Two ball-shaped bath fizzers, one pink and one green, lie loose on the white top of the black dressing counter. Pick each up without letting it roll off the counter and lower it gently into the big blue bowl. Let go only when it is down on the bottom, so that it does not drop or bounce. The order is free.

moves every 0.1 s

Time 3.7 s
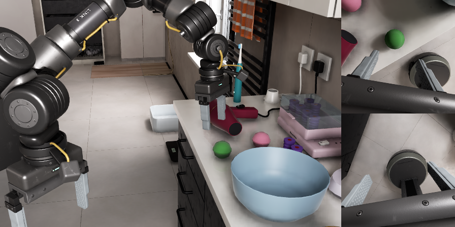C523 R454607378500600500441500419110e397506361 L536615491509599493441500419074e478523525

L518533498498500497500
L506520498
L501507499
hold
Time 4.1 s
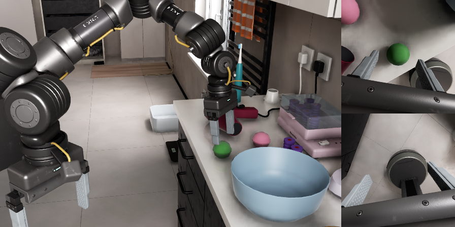C523 R455607378500600500441500419110e397506361 L541624490511599492441500419074e482529525

hold
hold
L500510500
R500500500 L499519500
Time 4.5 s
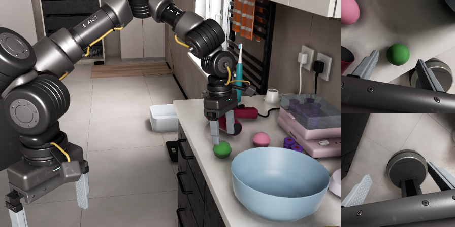C523 R455607378500600500441500419110e397506361 L541625490511599492441500419074e483529525

L499524500
L499523500
L499519500
L499515500
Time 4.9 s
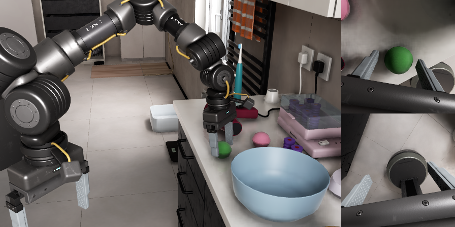C523 R455607378500600500441500419110e397506361 L541634490511599492441500419074e486534525

L500509500
hold
hold
L499499500500500500476
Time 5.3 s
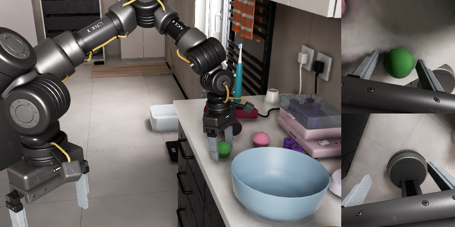C523 R455607378500600500441500419110e397506361 L541637490511599492441500419074e486536525

hold
hold
hold
hold
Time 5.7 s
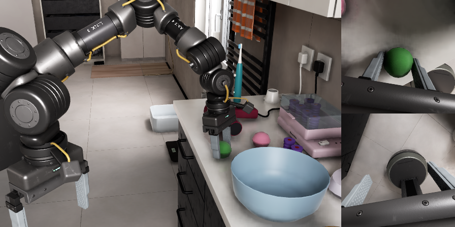C523 R455607378500600500441500419110e397506361 L541637490511599492441500419052e486536525

hold
L500486499
L500470499
L501453498e486473495
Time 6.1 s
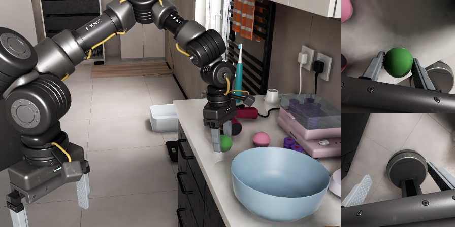C523 R455607378500600500441500419110e397506361 L541629490511599491441500419052e485533525

L501446495
L505448483
L510457470
L516473456
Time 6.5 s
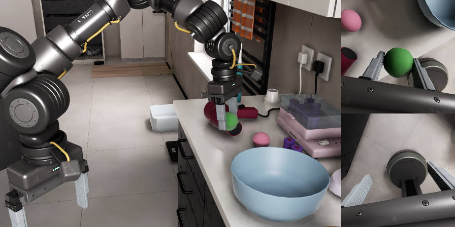C523 R454607378500600500441500419110e397506361 L543610482512599492441500419052e481522518

L519488448
L520497444e521506454
L520499443e523514456
L519500444e520515453
